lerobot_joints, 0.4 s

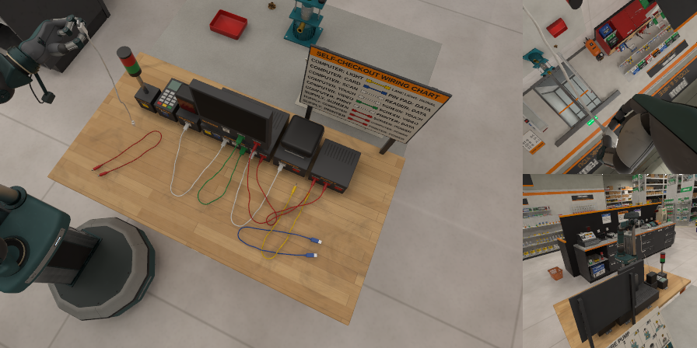R joints -72 6 73 5 -95, 295 604 1504, 82 56 14, -57 82 0, 5, tips 17 31 107, 18 58 108, 7 45 62. Torso joints 570. Base. Camera 901 252 2088, -15 31 -94, 91 42 0
{"j1.pos": -71.8, "j2.pos": 6.0, "j3.pos": 72.8, "j4.pos": 4.7, "j5.pos": -94.7, "grip.pos": 5, "thumb_x.pos": 17.0, "thumb_y.pos": 31.5, "thumb_z.pos": 107.5, "index_x.pos": 18.2, "index_y.pos": 57.9, "index_z.pos": 108.2, "middle_x.pos": 6.8, "middle_y.pos": 45.2, "middle_z.pos": 61.8, "t1.pos": 569.6, "forward.pos": 0.0, "left.pos": 0.0, "turn_left.pos": 0.0}

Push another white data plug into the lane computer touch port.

{"j1.pos": -71.8, "j2.pos": 6.0, "j3.pos": 72.8, "j4.pos": 4.7, "j5.pos": -94.7, "grip.pos": 0, "thumb_x.pos": 16.0, "thumb_y.pos": 36.1, "thumb_z.pos": 104.0, "index_x.pos": 20.3, "index_y.pos": 47.0, "index_z.pos": 101.2, "middle_x.pos": 6.8, "middle_y.pos": 45.2, "middle_z.pos": 62.2, "t1.pos": 569.6, "forward.pos": 0.1, "left.pos": 0.0, "turn_left.pos": 0.0}
